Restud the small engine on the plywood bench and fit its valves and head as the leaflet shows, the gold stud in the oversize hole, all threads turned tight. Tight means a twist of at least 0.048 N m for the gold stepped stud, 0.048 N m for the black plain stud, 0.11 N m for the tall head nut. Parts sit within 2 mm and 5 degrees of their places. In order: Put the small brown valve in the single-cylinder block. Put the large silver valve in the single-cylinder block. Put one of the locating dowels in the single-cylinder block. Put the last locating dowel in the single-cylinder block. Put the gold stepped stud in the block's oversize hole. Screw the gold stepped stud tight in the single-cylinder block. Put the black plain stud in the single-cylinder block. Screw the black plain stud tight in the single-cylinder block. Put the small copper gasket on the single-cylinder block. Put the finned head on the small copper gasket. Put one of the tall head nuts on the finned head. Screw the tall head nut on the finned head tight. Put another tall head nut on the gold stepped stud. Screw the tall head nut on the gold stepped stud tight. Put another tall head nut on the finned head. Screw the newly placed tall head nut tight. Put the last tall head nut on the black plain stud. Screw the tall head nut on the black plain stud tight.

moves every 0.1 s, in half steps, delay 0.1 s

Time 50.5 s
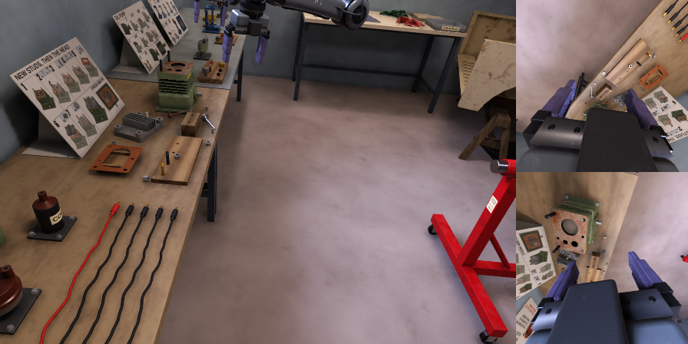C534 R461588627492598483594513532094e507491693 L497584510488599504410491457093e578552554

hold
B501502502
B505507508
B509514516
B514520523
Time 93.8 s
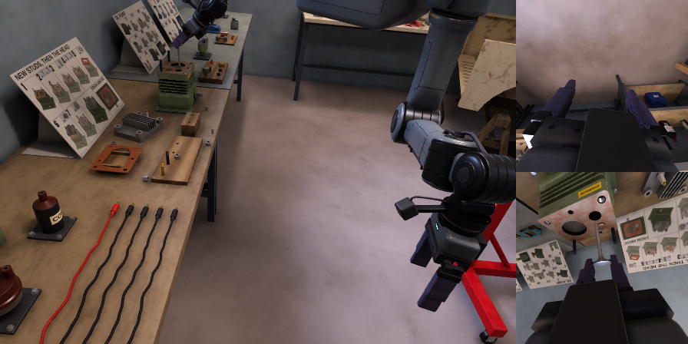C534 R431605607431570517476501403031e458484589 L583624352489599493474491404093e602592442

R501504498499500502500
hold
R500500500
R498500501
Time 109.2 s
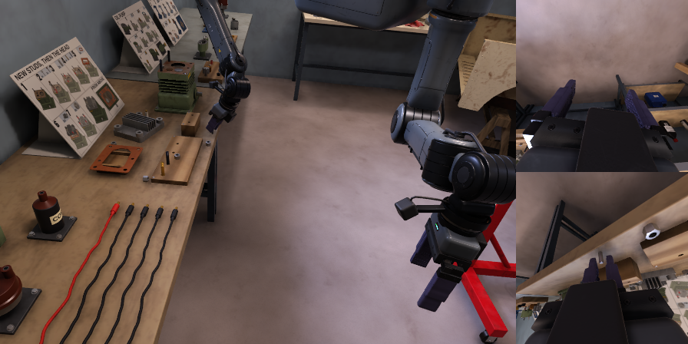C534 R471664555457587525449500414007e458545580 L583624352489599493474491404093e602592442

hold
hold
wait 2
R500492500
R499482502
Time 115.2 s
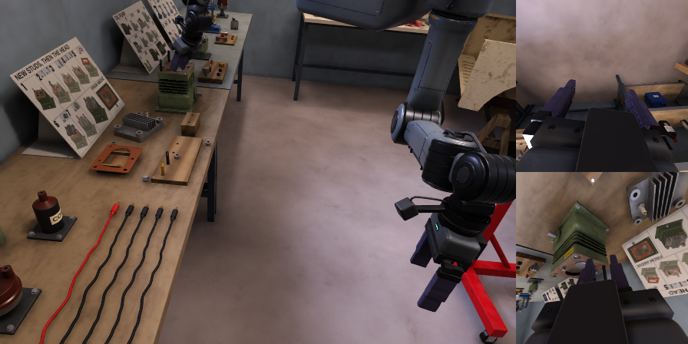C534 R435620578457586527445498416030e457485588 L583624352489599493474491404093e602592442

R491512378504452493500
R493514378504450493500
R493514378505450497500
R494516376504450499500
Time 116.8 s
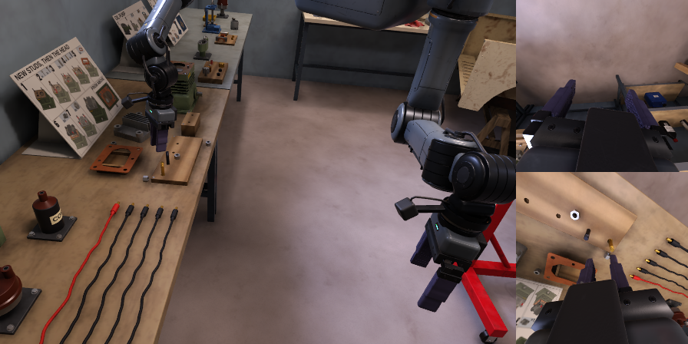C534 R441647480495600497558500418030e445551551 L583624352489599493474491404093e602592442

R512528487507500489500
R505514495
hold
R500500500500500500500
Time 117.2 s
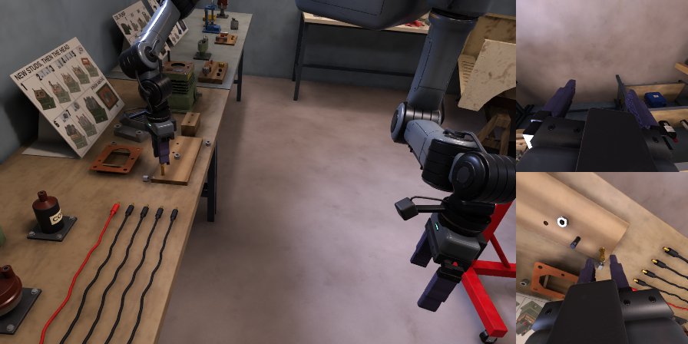C534 R442651478500600500558500418030e445554546 L583624352489599493474491404093e602592442

hold
R500502500500500500490
R500510500
R500520500
R500530500
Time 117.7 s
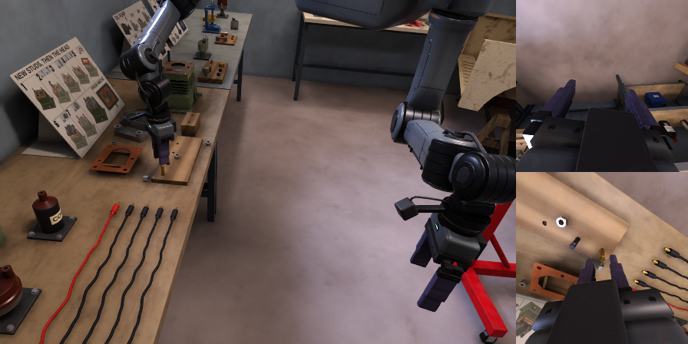C534 R442654478500600500558500418021e446555545 L583624352489599494474491404093e602592442

R500532500
R500524500
R500514500
R500506500
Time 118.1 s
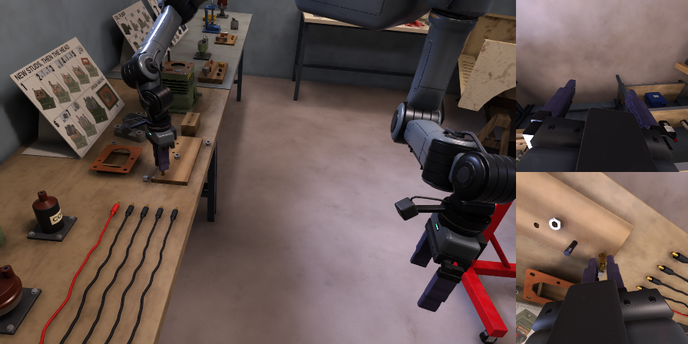C534 R442659478500600500558500418020e447557544 L583624352489599493474491404093e602592442

hold
hold
R500500500500500500480
hold
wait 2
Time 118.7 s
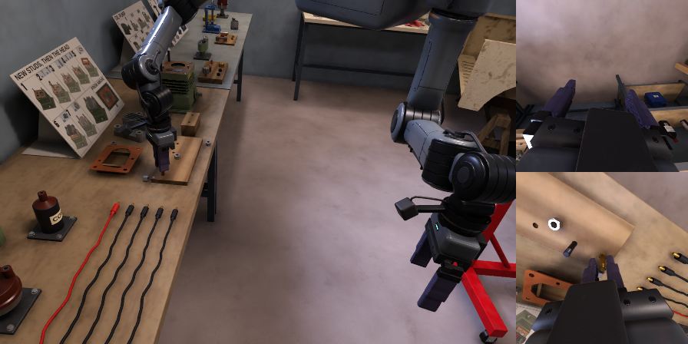C534 R442659478500600500558500418010e447557544 L583624352489599493474491404093e602592442

hold
hold
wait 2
R500492500
R500482500
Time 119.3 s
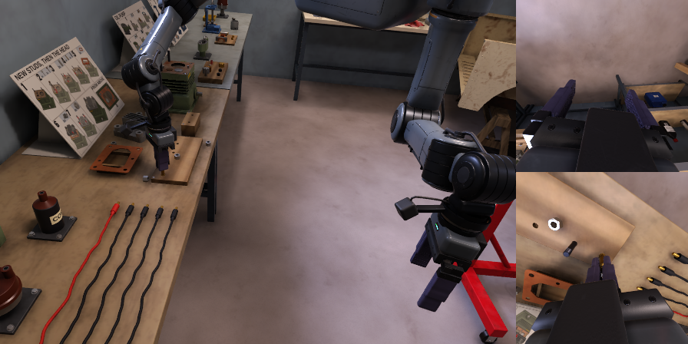C534 R442659478500600500558500418008e447557544 L583624352489599493474491404093e602592442

R495468505497500503500
R489456511496500507500
R482446528492500514500
R476440545489498524500
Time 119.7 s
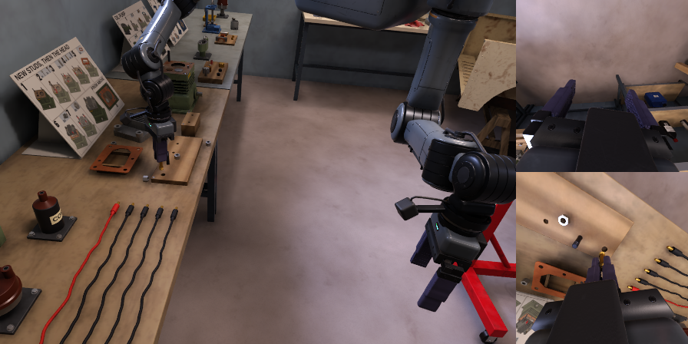C534 R440649481493600496558501418008e445551552 L583624352489599493474491404093e602592442

R473438569489496532500
R473438586491492535500
R478444600500484531500
R484448607510476525500
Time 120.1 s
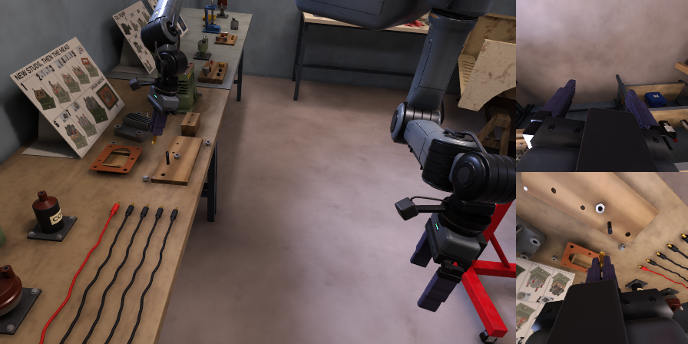C534 R434636499469595490562512423008e446532573 L583624352489599494474491404093e602592442

R490452609518470517500
R493456614526466511500
R494460614530462506500
R498464615532460502500
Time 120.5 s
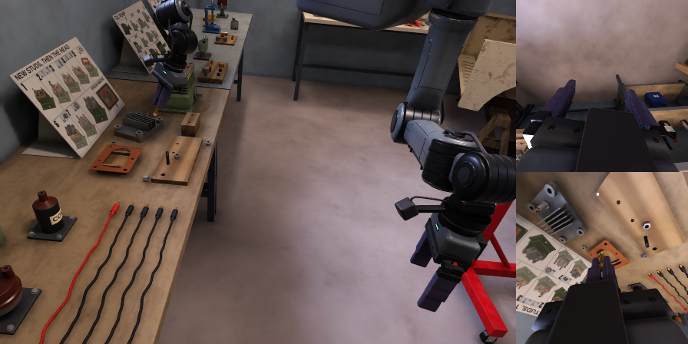C534 R432625525462592498578531445008e450510585 L583624352489599494474491404093e602592442

R500466618533460499500
R504468619534460497500
R504468619533458494500
R504470619533458492500e530418504
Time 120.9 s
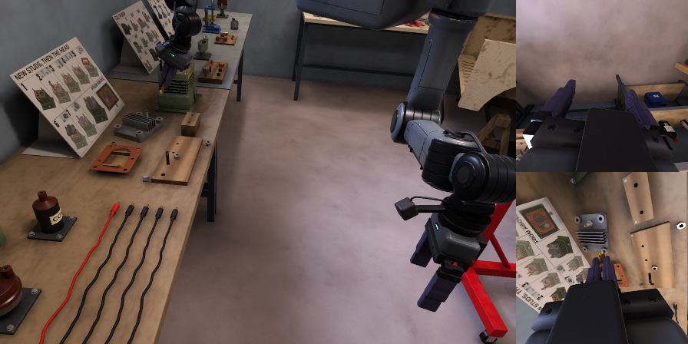C534 R433618551463592510590539482008e456488588 L583624352489599494474491404093e602592442

R506474617530460487500
R508476618525460484500
R510482619516464477500
R513490613508470471500
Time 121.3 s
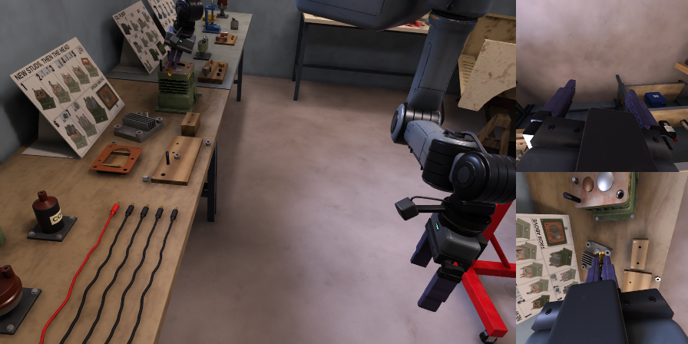C534 R435613578470594517595527517008e461473586 L583624352489599494474491404093e602592442

R518500602494476467500
R520510588485484465500
R518518565483492469500
R514524541484498475500
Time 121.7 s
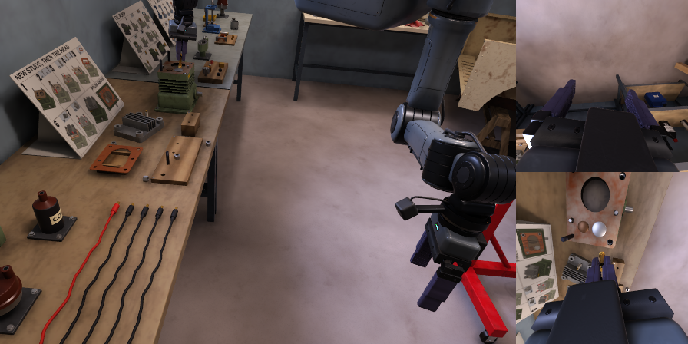C534 R438614597493600506596505528008e461472585 L583624352489599494474491404093e602592442

R511524522488500484500
R506518510
R501510502499500498500
hold
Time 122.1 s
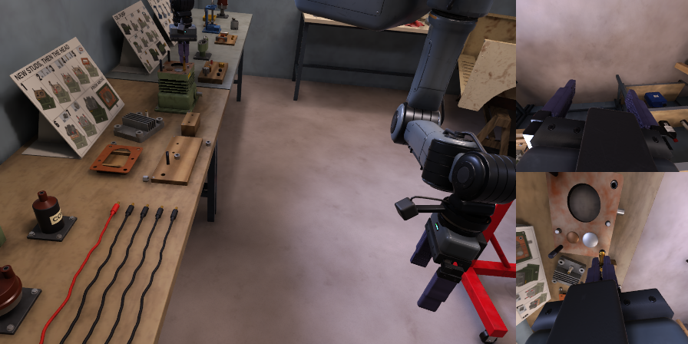C534 R440618600500600500596500529008e459476586 L583624352489599493474491404093e602592442

hold
hold
R501502498
R500504500499500502500
R500508500
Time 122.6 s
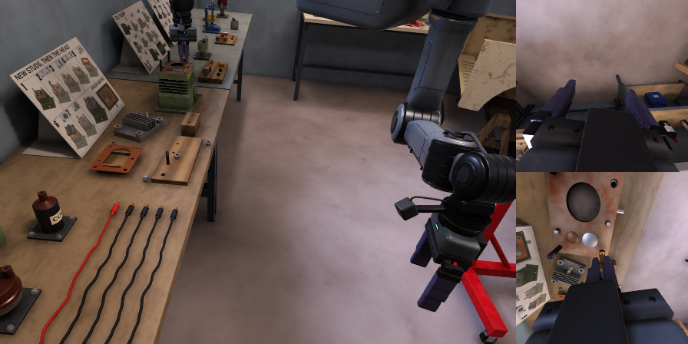C534 R440619600500600500596500529008e459477586 L583624352489599493474491404093e602592442

R500510500
R500510500
R500508500
R500506500
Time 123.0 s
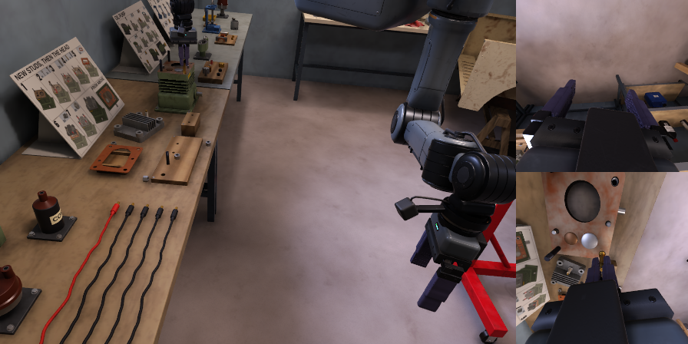C534 R440621600500600500596500529008e459478587 L583624352489599494474491404093e602592442

hold
R500500500
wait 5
R500500500500546500500
R500500500500594500500
R500500500500606500500
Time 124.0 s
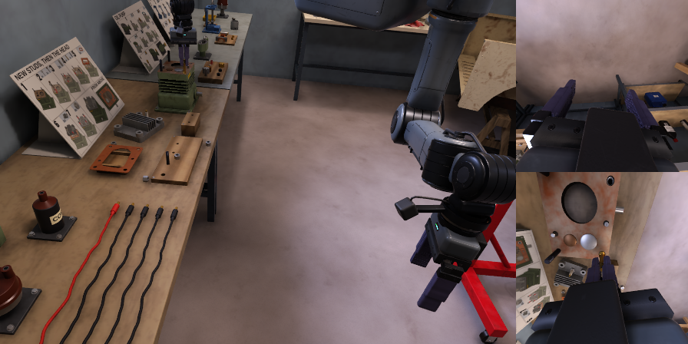C534 R440621600500600500600500504008e460478588 L582624352489599493474491404093e602592442

R500500500500606500500
R500500500500608500500
R500500500500608500500e522504520
R500500500500608500500
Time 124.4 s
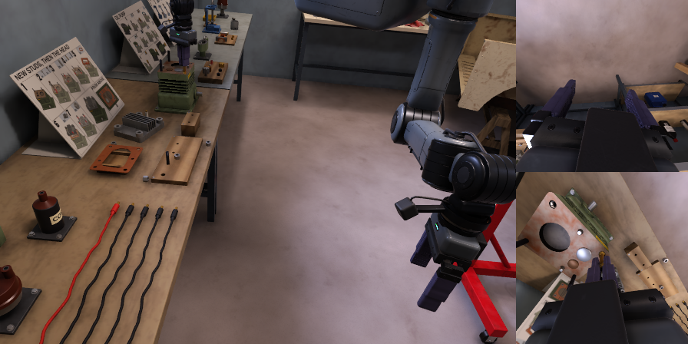C534 R440621600500600500570500429008e464479592 L582624352489599493474491404093e602592442

R500500500500608500500
R502500501500608500500
R501500498500608500500
R501500498500608500500e520508518
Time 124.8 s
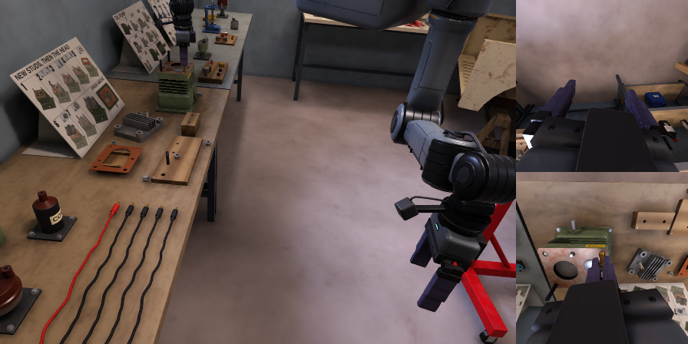C534 R440621600500600500494500400008e467480595 L582624352489599494474491404093e602592442

R501500498500608500500
R501500498500606500500
R501500498500608500500
R501500498500608500500e521510516
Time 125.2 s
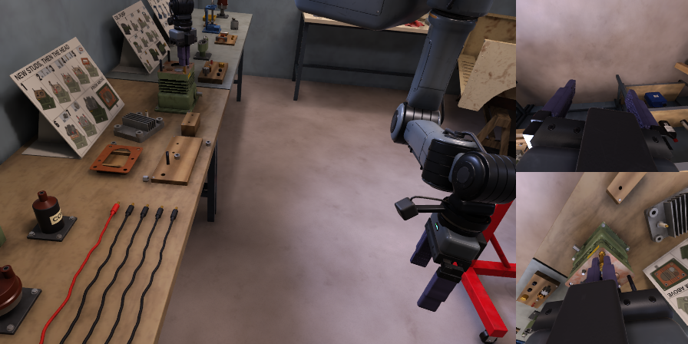C534 R440621600500600500422500438008e471482598 L582624352489599494474491404093e602592442

R501500498500608500500
R501500498500608500500
R501500498500608500500e523514516
R499500498500608500500
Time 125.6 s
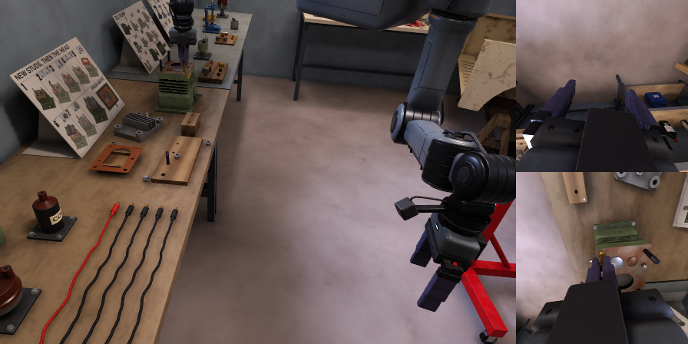C534 R440621601500600500401500517008e476485602 L582624352489599494474491404093e602592442

R499500498500606500500
R499500498500606500500
R499500498499608502500e526520517
R498500499499608502500
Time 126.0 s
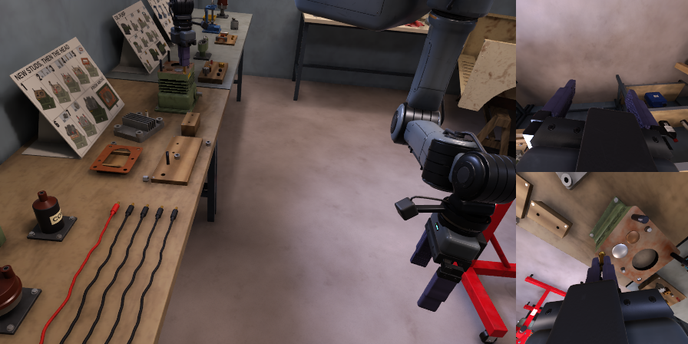C534 R440621600500600500446500584008e481489605 L583624352489599493474491404093e602592442

R498500499498608499500
R498500499500608500500
R498500499499608502500e531526516
R498500499499608502500
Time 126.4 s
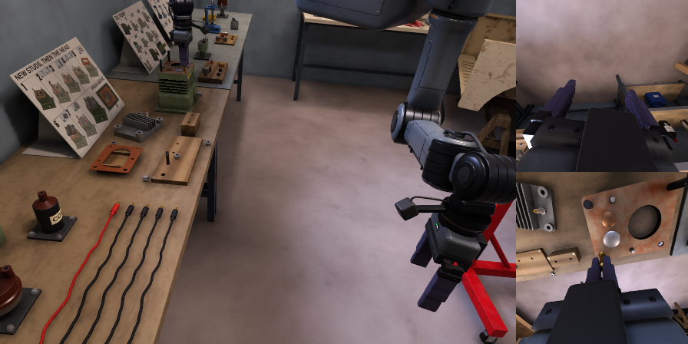C534 R440621600500600500527500596008e487493609 L583624352489599493474491404093e602592442

R498500499500600500510
R498500499500562500508
R498500499499520502500
hold
